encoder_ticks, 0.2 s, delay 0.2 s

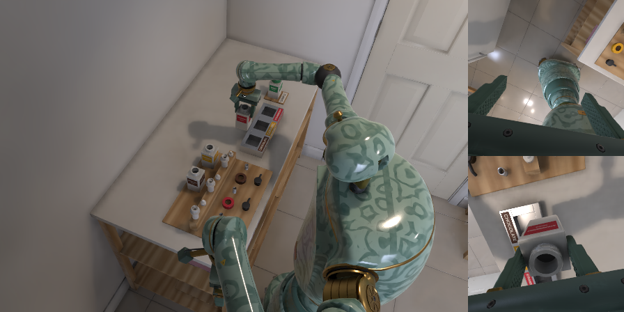R joints 58 86 -57 89 119 -101 -43, 395 -567 193, 1 1 -100, 97 -24 1, 55. L joints 143 53 -109 123 160 -112 103, 350 218 408, 0 0 -100, 0 -100 0, 110. Torso joints 346. Base. Camera 300 562 1292, 7 -63 -77, -99 -15 3
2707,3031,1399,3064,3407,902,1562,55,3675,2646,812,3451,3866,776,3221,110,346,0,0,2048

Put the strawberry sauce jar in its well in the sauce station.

2650,3090,1373,2908,3439,999,1311,50,3675,2645,812,3451,3866,775,3222,110,346,0,0,2048
